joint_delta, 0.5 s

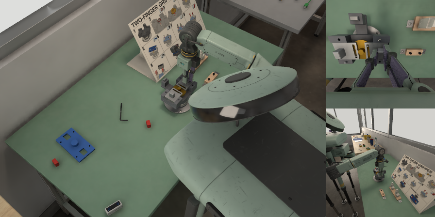R joints 98 104 -70 116 -68 101 12, 549 -241 113, 0 0 -100, 20 -98 0, 13. Torso joints 609. Base. Camera -106 454 1173, 45 -39 -80, -65 -76 0

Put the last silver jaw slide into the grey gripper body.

R501500501501500500501510 B500500500
